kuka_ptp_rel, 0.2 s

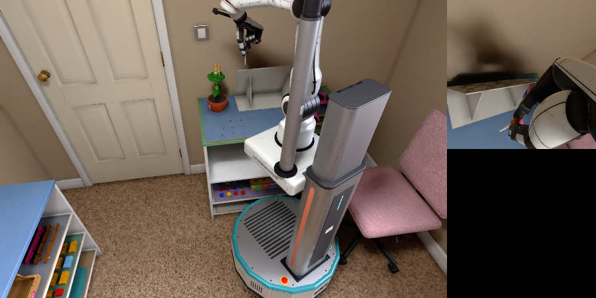R joints -4 -2 106 -62 83 63, 555 -89 1193, -1 0 -100, 31 -95 0, 0, tips 21 50 176, 23 79 178, 9 63 92, -15 60 81, -31 59 74. Torso joints 576. Base. Camera -574 730 1766, 64 -37 -67, -53 -85 -4

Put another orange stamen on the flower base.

PTP_REL {A1 -1.15, A2 3.93, A3 -3.34, A4 2.83, A5 -6.47, A6 -3.31}
